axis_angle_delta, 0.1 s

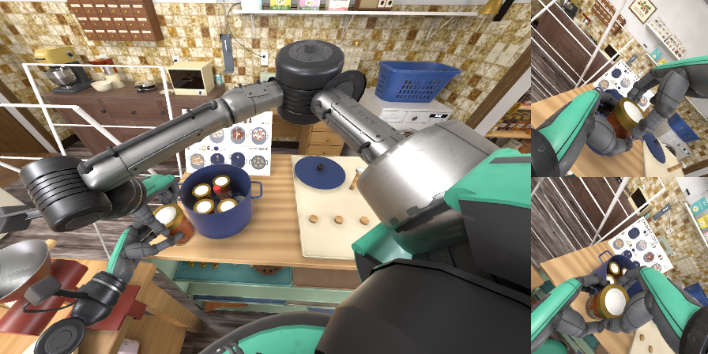R 395 20 262, -3 -17 -99, 96 -29 2, 61, tips 16 4 125, 23 81 126, 6 79 125, -10 43 56, -22 42 51. L 391 23 224, 12 -99 -12, -99 -12 0, 59, tips 14 -10 124, 20 -84 125, 4 -84 126, -13 -84 122, -27 -78 109. Base. Head -32 42. Camera 77 -43 599, 62 -39 -68, -52 -85 1

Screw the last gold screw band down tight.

right position: 0.0 0.0 0.1; rotation: 0.01 0.00 1.00 2.8; gripper: 4.5; thumb: 0.7 3.5 -0.4; index: -0.2 -1.9 -0.3; middle: 0.0 -1.7 -0.5; ring: 0.0 -0.1 0.0; little: 0.0 0.0 0.0
left position: 0.0 -0.1 -0.1; rotation: 0.20 0.01 0.98 0.5; gripper: 6.0; thumb: 0.0 0.1 0.0; index: 0.0 -0.1 0.0; middle: 0.0 -0.1 0.0; ring: 0.0 -0.2 0.0; little: 0.0 -0.2 0.0
base: 0.0 0.0 0.0
